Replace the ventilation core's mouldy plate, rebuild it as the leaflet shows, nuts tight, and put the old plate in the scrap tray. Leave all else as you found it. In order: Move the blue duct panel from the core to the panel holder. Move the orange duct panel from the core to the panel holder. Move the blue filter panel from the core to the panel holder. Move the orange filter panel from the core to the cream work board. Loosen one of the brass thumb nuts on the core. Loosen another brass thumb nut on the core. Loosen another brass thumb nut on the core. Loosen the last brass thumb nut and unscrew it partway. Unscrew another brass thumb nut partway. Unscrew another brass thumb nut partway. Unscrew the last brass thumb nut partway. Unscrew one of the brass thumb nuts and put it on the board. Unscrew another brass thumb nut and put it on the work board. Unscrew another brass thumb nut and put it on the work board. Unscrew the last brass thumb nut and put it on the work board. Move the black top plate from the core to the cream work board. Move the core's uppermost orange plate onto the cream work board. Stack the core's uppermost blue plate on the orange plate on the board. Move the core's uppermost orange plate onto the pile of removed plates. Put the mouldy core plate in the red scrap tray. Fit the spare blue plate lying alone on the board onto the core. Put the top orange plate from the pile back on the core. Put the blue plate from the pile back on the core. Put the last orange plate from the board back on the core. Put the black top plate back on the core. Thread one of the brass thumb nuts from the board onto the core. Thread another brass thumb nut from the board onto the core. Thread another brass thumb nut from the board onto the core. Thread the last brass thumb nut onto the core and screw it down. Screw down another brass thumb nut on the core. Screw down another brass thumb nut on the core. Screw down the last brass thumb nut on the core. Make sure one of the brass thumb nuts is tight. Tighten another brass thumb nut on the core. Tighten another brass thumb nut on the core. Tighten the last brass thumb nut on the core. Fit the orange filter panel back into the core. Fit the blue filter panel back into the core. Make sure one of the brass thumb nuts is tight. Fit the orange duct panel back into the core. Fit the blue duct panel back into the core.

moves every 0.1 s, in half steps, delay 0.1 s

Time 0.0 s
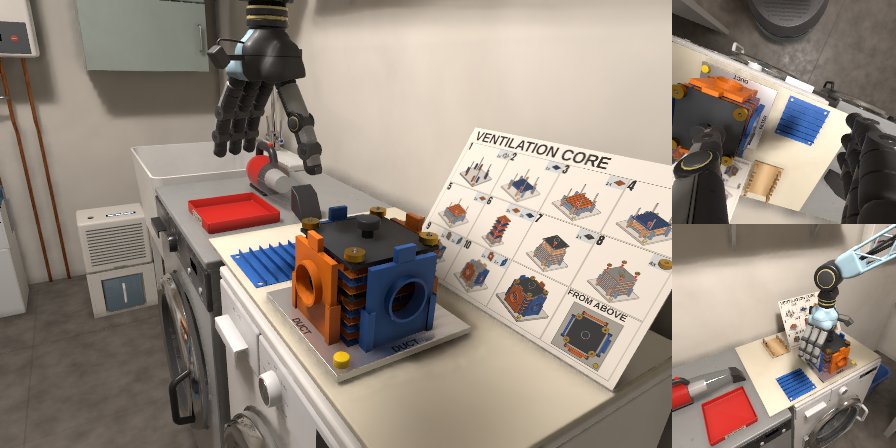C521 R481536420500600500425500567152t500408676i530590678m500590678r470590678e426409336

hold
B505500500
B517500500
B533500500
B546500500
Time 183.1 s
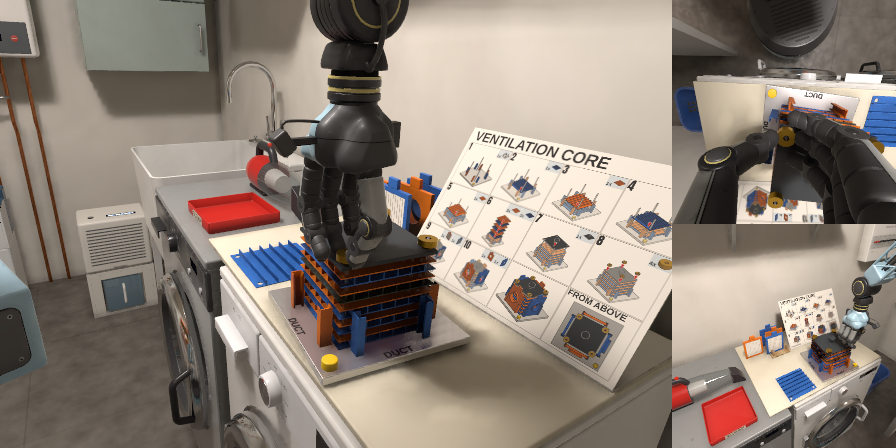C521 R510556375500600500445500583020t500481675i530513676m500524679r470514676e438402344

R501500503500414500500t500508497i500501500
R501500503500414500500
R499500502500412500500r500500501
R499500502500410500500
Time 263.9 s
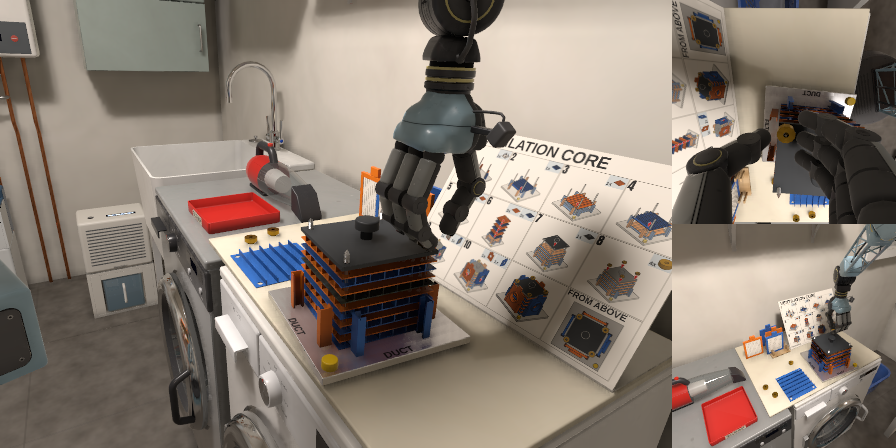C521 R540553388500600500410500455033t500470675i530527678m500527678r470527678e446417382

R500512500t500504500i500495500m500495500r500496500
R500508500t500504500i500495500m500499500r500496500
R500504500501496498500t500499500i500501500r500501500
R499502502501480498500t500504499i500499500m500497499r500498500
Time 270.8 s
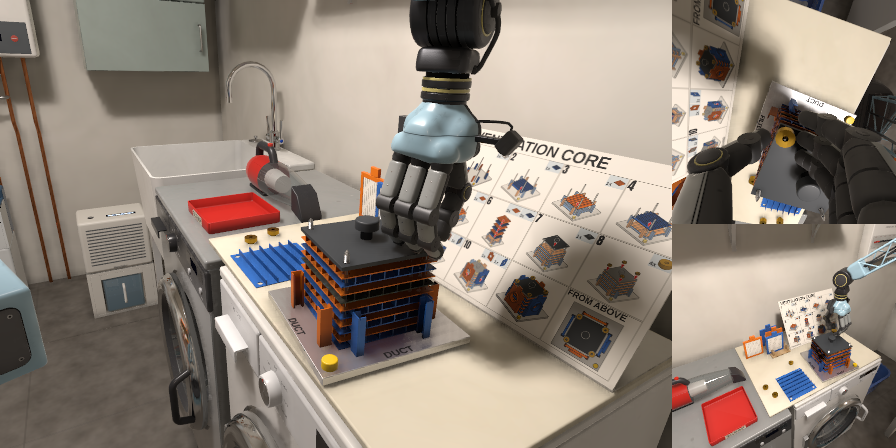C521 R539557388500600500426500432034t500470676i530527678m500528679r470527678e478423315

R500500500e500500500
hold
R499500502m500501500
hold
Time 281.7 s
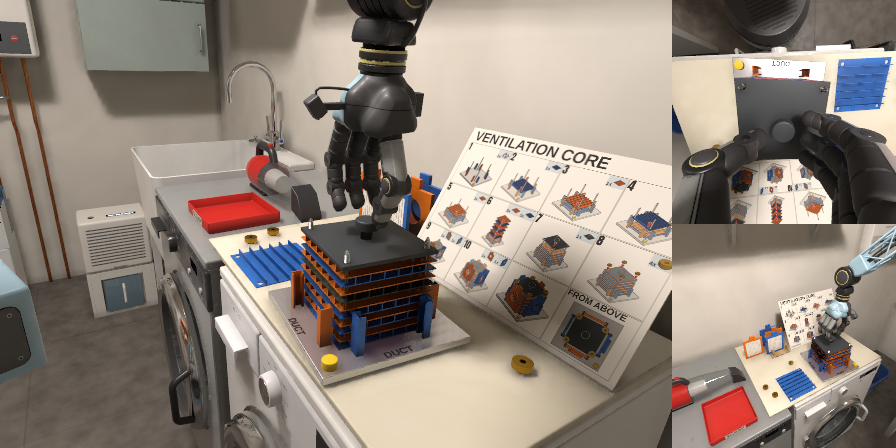C521 R518550396497600507461492592044t500465676i530532678m500533678r470533678e453407331

R497528501
R497514501
R500506500
hold
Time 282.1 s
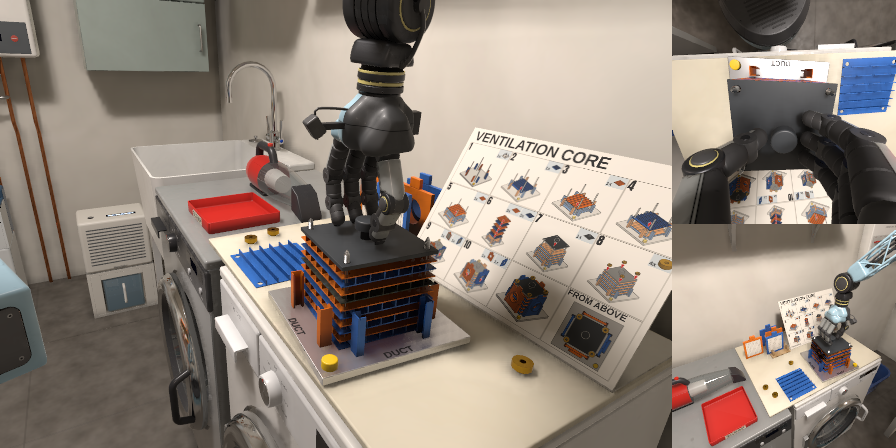C521 R518555396497600507461492592044t500465676i530532678m500533678r470533678e457408332

hold
Rt500502500i500498500m500498500r500499500
Rt500505500i500494500m500495500r500495500
Rt500508500i500491500m500491500r500492500
Rt500510500i500489500m500489500r500489500
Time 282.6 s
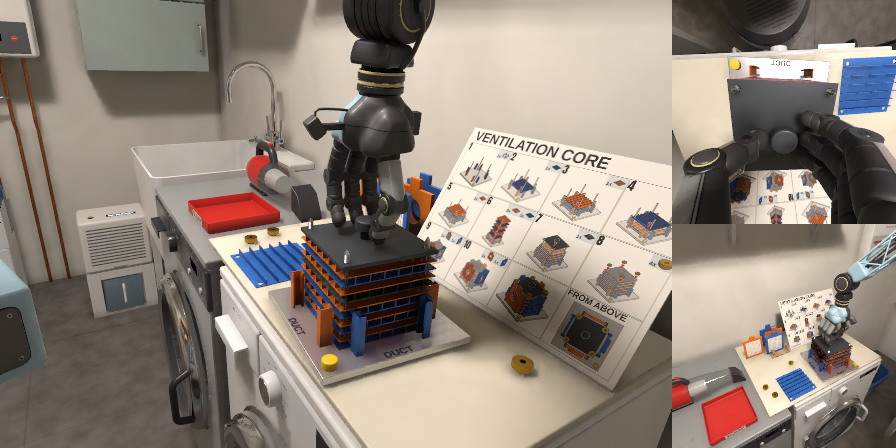C521 R518555396497600507461492592039t500468676i530529678m500530678r470530678e457408332

Rt500505500i500495500m500495500r500495500
Rt500499500i500496500m500500499r500495500
R500500500t500504499m500496499r500499500
Rt500512496i500495498m500491497r500496498
Rt500519494i500492497m500488497r500493498
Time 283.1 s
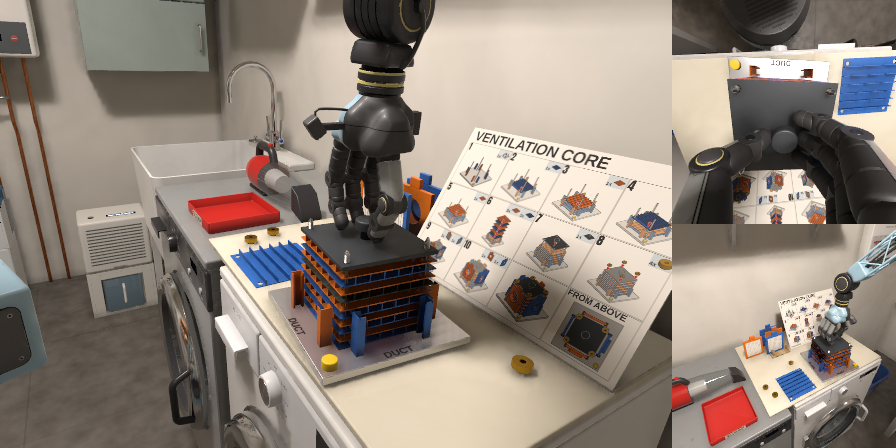C521 R518555396497600507461492592032t500472676i530520678m500527679r470522678e457408332

Rt500520493i500492497m500486496r500493497
Ri500494498m500485496r500494498
Ri500496499m500484495r500496499
Rm500483495
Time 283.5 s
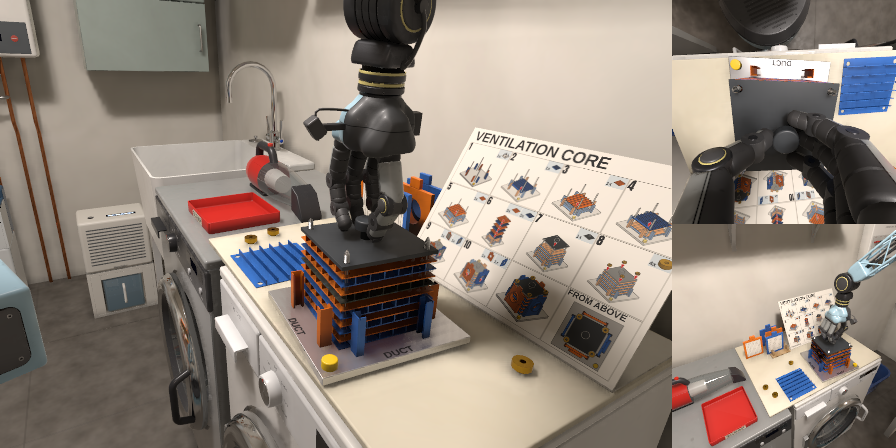C521 R518555396497600507461492592029t500475676i530512675m500527679r470514675e457408332

hold
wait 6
R498496503
R498486503
R499474502
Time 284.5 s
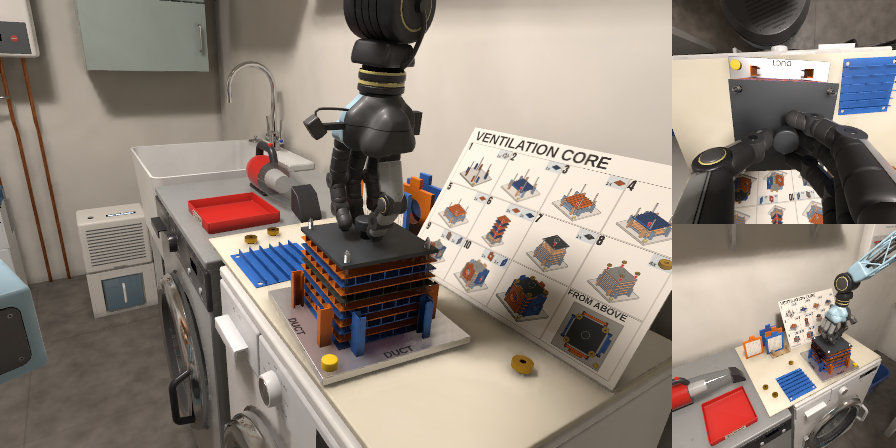C521 R518554396497600507461492592029t500475675i530510675m500528679r470513675e457408332

R499466502
R500460504
R499460506i500499500m500480494r500499500
R497464512501498503500
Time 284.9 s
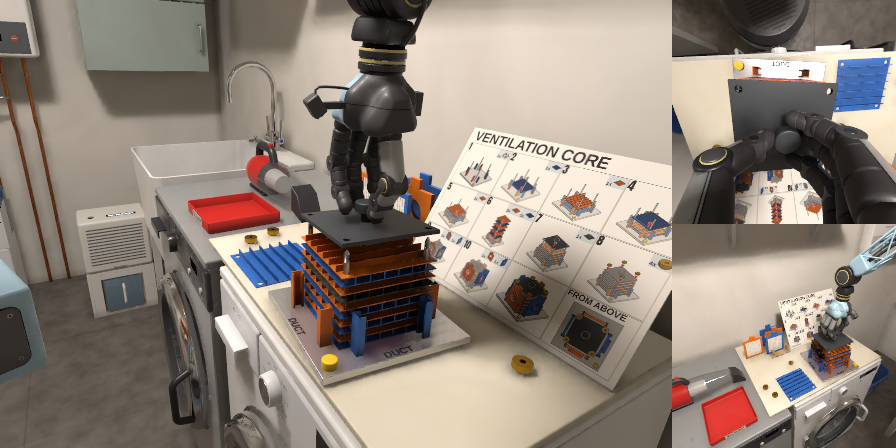C521 R518547396497600507461492592029t500477675i530510675m500530680r470513675e453406332

R496472530
R494480550500498500500
R490490573
R486496589500498500500t500514495m500478493
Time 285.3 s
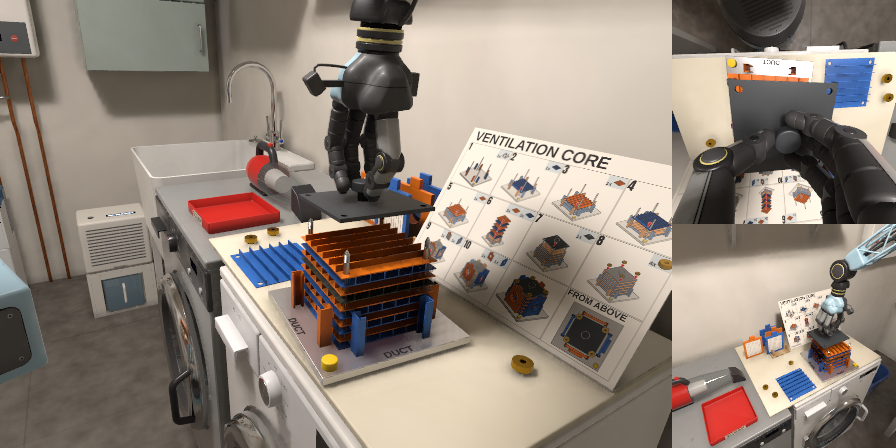C521 R517542404497600507459492591029t500477675i530510675m500530680r470512675e451406333

R484502599500496500500
R486506605
R485508607
R483514606502498501500t500513496
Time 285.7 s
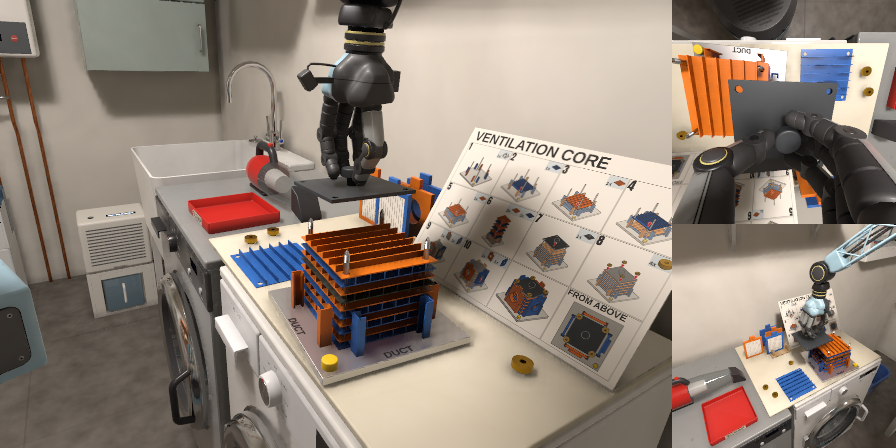C521 R514543426496600507458493590029t500477675i530510675m500530680r470512675e457409342

R485528602502496501500r500501501
R484540599503496499500i500501501m500479494
R486548596
R485550593501498498500
